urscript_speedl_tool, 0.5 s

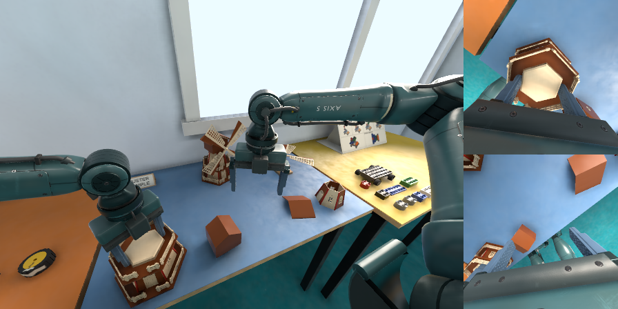R 65 280 311, 1 100 -1, 99 -1 -13, 110. L -204 360 207, 1 100 0, 60 0 80, 73. Base. Camera 450, 0 50 87, 100 0 0

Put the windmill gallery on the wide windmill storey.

speedl(in_tool([0.000, 0.000, 0.000, 0.00, 0.00, 0.00]), a=5) # right
rq_move(1) # right
speedl(in_tool([0.000, -0.004, 0.047, 0.02, -0.01, 0.00]), a=5) # left
rq_move(114) # left
set_base([0.000, 0.000, 0.000])
